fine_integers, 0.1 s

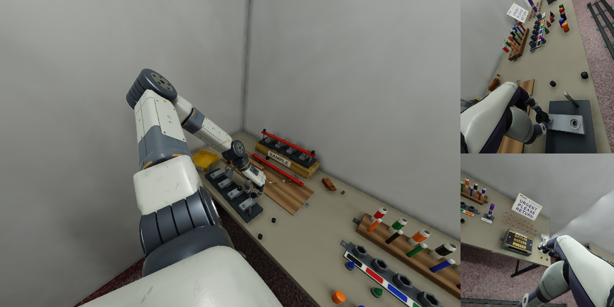R 339 -498 433, 0 0 -100, 100 0 0, 96, tips 15 -12 123, 21 106 124, 4 106 125, -13 107 122, -28 104 102. L 354 442 73, 0 0 -100, -73 69 0, 9, tips 16 -29 124, 17 -62 126, 6 -45 63, -10 -43 56, -22 -41 51. Base. Head 67 36. Camera 85 80 610, 32 74 -59, 92 -40 0
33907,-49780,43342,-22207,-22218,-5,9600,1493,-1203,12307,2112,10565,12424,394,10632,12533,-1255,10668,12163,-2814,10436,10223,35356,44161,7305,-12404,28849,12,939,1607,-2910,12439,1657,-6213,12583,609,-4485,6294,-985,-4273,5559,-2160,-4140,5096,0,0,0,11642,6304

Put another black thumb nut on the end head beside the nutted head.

33884,-49781,43348,-22208,-22219,-8,9600,1492,-1200,12307,2112,10562,12425,393,10631,12533,-1256,10666,12164,-2815,10434,10224,34822,44149,6984,-12403,28850,9,0,1804,-4706,11924,1870,-4402,11959,608,-4493,6295,-996,-4296,5518,-2122,-4140,5104,6,-2,2,11631,6304
